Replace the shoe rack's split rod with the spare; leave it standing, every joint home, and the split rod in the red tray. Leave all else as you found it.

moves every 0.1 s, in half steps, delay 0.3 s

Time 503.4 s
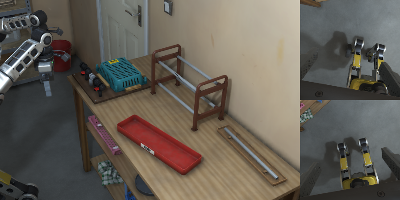C534 R401705571500600500512500401110e360685523 L379714641500600500512500401110e317686666

hold
R500496500 L500496500
R500484500e500484500 L500484500e500484500
R500468500e500466497 L500468500e500466500
R500454500e501458502 L500456500e500456500
R500448500e491454515 L500448500e502456496
R500454500e493456511 L500452500e500458497
R500458500e497458502 L500458500e500460500
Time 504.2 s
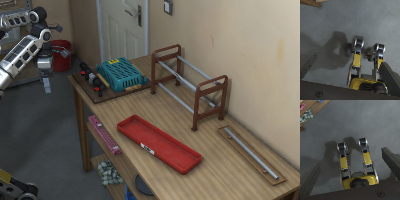C534 R401700571500600500512500401110e360681523 L380709641500600500512500401110e318683666

R500460500e500460500 L500460500e500460500
R500460500e502460499 L500462500e500460500
R500462500e503460498 L500462500e500460500
R500464500e507462492 L500464500e500460503
R500474500e506462485 L500474500e498464507
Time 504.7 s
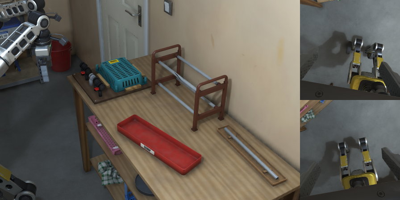C534 R401688571500600500512500401110e359669525 L380697641500600500512500401110e318671665

hold
hold
hold
hold
hold
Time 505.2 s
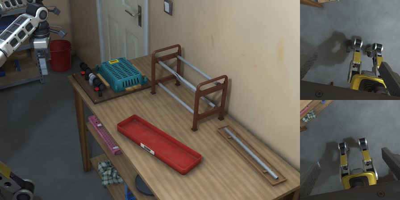C534 R401681571500600500512500401110e360660523 L379690641500600500512500401110e317662666

B502500499
B508500496
B517500492
B527500487
B535499483
B542499480
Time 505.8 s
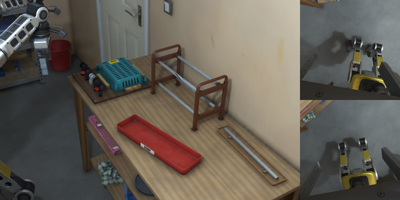C534 R402680571500600500512500401110e361660523 L380690641500600500512500401110e319662666

B549499477
B555499473
L504500499 B560498471
B563498469
B566498468
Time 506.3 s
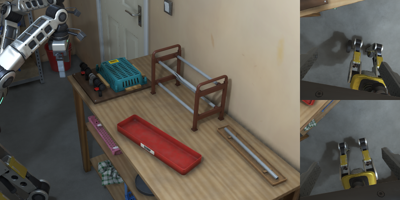C534 R423680566500600500505500400110e378660521 L406690637500600500505500400110e346662667

B568498467
B568498467
B567498467
R499498498 B564498469
B561498470
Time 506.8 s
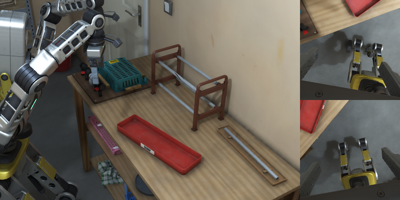C534 R454681555500600500494500400110e408660514 L445690627500600500494500400110e394662662

B557499472
B551499475
R498500501 B545499479
B538499482
B530500485
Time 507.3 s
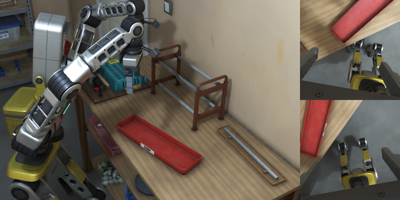C534 R490680537500600500481500402110e436660504 L491690610500600500481500402110e440662653

L497500502 B521500489
R497498502 B512500494
B504500499
B500500507
B499500518
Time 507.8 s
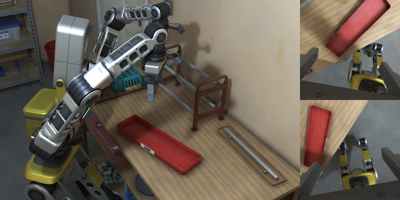C534 R507681526500600500475500403110e451660497 L513690599500600500475500403110e464662645

B500500530
R501500502 L501500502 B501500540
R501500502 B501500549
B500500557
L498500501 B500500564
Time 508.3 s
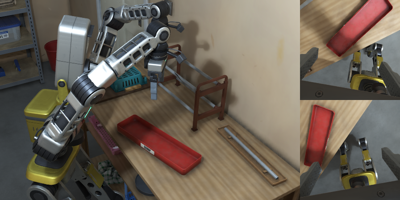C534 R509680531500600500480500402110e455660499 L511690604500600500479500402110e461662648

R498500501 B500500569
B500500574
B500500576
L498500501 B500500577
B500500576
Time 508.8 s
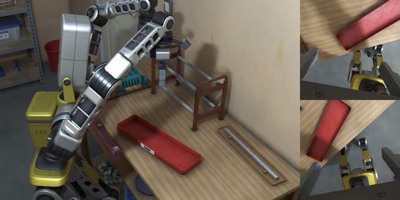C534 R513680551500600500499500400110e467660510 L500690623500600500499500400110e439662656

B500500574
B500500570
R500500500 B500500564
B500500556
B500500548
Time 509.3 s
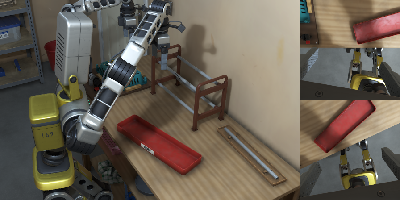C534 R511681580500600500528500404110e479660528 L478690646500600500528500404110e410662660

L502498499 B500500539
R502500499 B500500529
L502500499 B500500518
L503500498
R502500499
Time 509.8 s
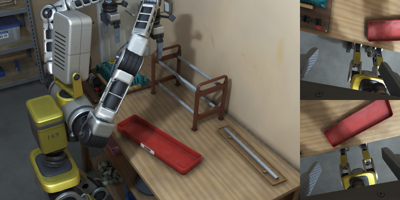C534 R503681603500600500550500413110e484660542 L456690659500600500550500413110e389662657

hold
hold
hold
hold
L504504505500500497500
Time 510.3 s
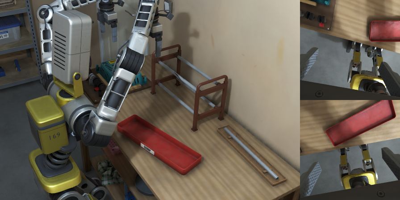C534 R502681605500600500553500415110e485660544 L453690659500600500552500415110e387662656

L512514521502498493500
L519528544503494488500e489510511
L525542564505492481500e481516515
L531554582507492474500e474522522
L532564597511492471500e473528527
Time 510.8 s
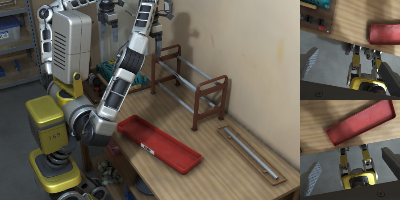C534 R502680605500600500553500415110e485660544 L455692663504600501554499416110e386663657

L530572603512494470500e469532529
L524578603515498471500e469536529
L519578596516500472500e468538527
L515576585517502474500e471538525
L513570569516504478500e473536521
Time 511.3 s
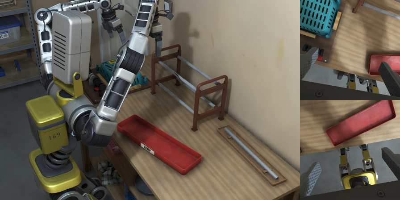C534 R502680605500600500553500415110e485660544 L463709688528596510558492419110e380669664

L509560551512504480500e478532517
L506548533510504484500e481524512
L503530520507504489500e488516507
L502514509
L500504503502500499500
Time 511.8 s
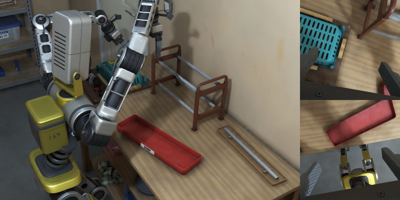C534 R502681605500600500553500415110e485660544 L466728707547585521554491416110e373679670

hold
L500500500
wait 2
L495498504
L486498511502498499500
L476498518500494497500
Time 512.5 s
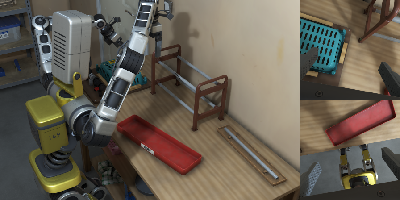C534 R502681605500600500553500415110e485660544 L466731709550583523552492415110e371681671

L468500525500492497500
L461502531502490496500e465532504
L457506533502490496500e462542507
L455512533500490497500e462548507
L457516533499490496500e465554507
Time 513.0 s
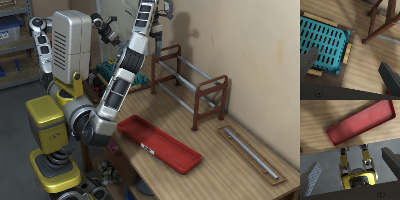C534 R502681605500600500553500415110e485660544 L462731712551582525555491417110e367684671

L464522528499490496500e469560509
L472528522499492496500e476566511
L485532517499494496500e485572514
L500534510499496496500e498574517
L515534503499500496500e509568518
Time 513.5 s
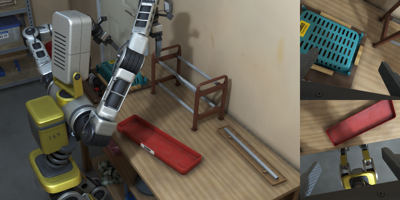C534 R502681605500600500553500415110e485660544 L451734720552580530562489422110e357698673

L530528497500502497500e522566521
L543520490503504498500e533566523
L552512485506506498500e541558524
L559504482509508498500e547544521
L564494478509510498500e554530521
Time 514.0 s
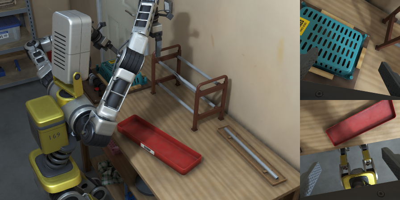C534 R502680605500600500553500415110e485660544 L452743723555578531563486424110e358718678

L562488475509510498500e555522518
L557482476512508499500e552514515
L553478477512508499500e547510511
L546478477510506497500e540504509
L536482482509504498500e533500507
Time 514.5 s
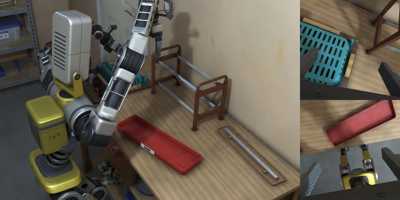C534 R502681605500600500553500415110e485660545 L468743718558575532557490418110e371729683

L526484487507504499500
L517488492504504499500
hold
hold
R504502502500500500495 L500498500500500500496
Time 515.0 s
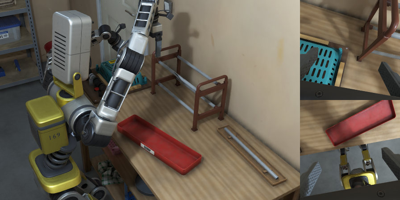C534 R502681605500600500553500415110e485660545 L479738713561571535552498415110e381731686

R525518509502500496500 L510492500500500503500
R548536516505500491493 L522486498497500505492
R569550520509500488500 L533482497493500508500
R577556524510500487493 L539478498495500509493
R579560527509500485500e528516496 L542476498496500511500
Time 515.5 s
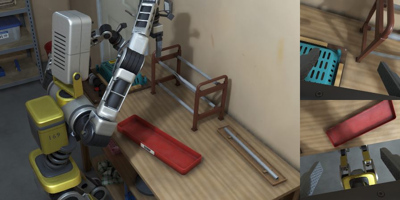C534 R503681606500600500553500415105e486661545 L480737712561571535552498414106e384731686

R579560527509500485493e526516500 L544476498494500512492
R581558526510500484500 L546476497493498511500
R582558524510500484493 L548480496493498511492
R581558526509502485500e538536506 L546484497494500512500
R579558527509502485493e537540509 L544488498494500512493
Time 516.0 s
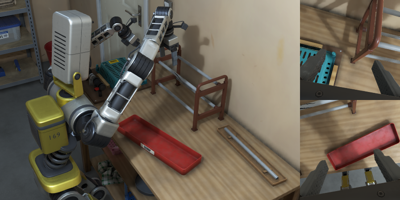C534 R525698613513599509553500415084e494665544 L491730712554579531551498414084e403728687

R579558527510500484500e530536509 L543492497493500511500
R578556525510500484494e524536512 L538496496495500509495
R573550522510500487500e525536516 L533496497496500508500
R563544522509500488497e525540513 L529498498496500508496
R551536516505500491500e521536511 L524498499497500505500
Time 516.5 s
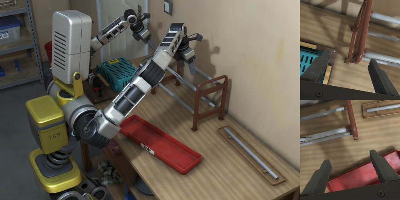C534 R547714620527595518552501415070e503675546 L504727711544586525552498415069e422720682

R537528512504500492500 L520498500498500504500
R519514508
L503500500
R500498500
hold
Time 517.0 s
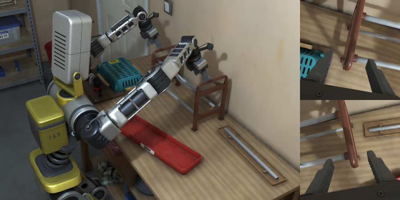C534 R563725625536590524552501415061e509684550 L512726711538590522552498415060e433713676

R503502500500500500494 L502504499500500500494
R509520505 L508522504
R514542512501500502492 L517540509500500500487
R522558516 L525558513
R526562517502500499495 L528562513499500498494
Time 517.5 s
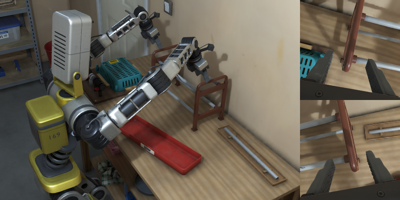C534 R564726626537590524552501415055e509685550 L512726710538590522552499415060e433713676

R525558516 L525558513
R521550514500500500497 L520550512500500500497
R516540510 L517540509
R512530509 L513528507
R506514505 L507514502
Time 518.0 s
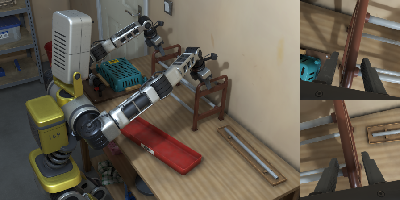C534 R570740630536590525552502415042e511695555 L518740714539590521552498415041e436719674

L501504502
hold
R499500498500500500461 L500500500500500500462
hold
R500500500
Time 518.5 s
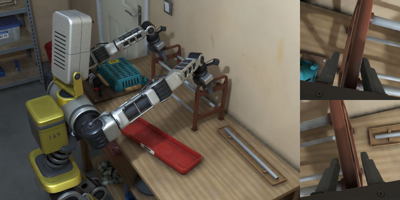C534 R572747632536590525552502415039e511701559 L521747715538590521552498415038e439721672

hold
hold
hold
L500490500
L500478500
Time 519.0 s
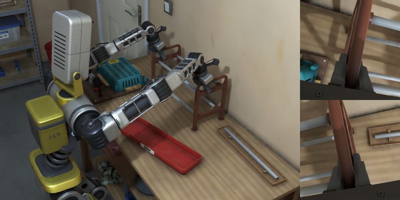C534 R572747632536590524552502415014e511701559 L521747715538590521552498415014e439721672

L500472500
L500474500
R502500496503500500500 L500482500
R505498491504500502500
hold
hold
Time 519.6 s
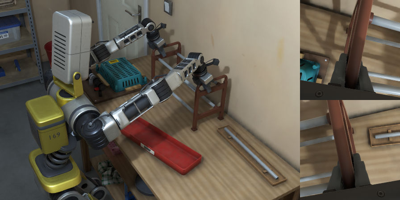C534 R572747632536590525552503415014e511700559 L521743716538590522552499415014e440717671

L499500498498500497500
hold
hold
L502496499
hold
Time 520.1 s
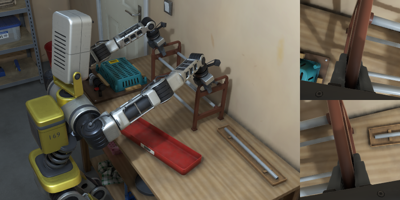C534 R573747631535590526552504415014e512700557 L521742716538590522552499415014e440717671

R502500496 L500498500
R505500491
R511500481 L500502500
R516500472 L500502500
R521500471499500498500 L492500506
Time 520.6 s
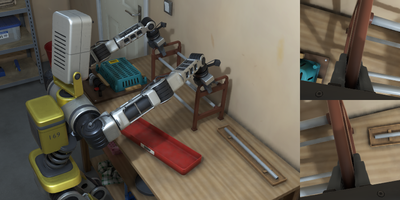C534 R573747630535590526552505415014e512700557 L521742716538590522552499415014e440717671

R523500477496500498500 L480496520499498498500
R519500488495500497500 L465492514499496498500
L453492489499492498500
R502500499 L445492465496488498500e434534542
L437492445496486498500e428530538
